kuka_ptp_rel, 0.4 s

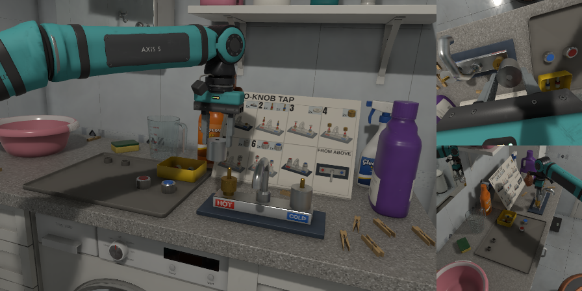R joints 28 8 77 0 95 -32, 656 -309 180, 0 1 -100, -9 100 1, 49. Camera -70 -622 381, 89 38 -26, 40 -91 4

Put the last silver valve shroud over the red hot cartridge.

PTP_REL {A1 0.91, A2 0.73, A3 0.08, A4 -0.01, A5 -0.84, A6 -0.91}
GRIP(39.7)
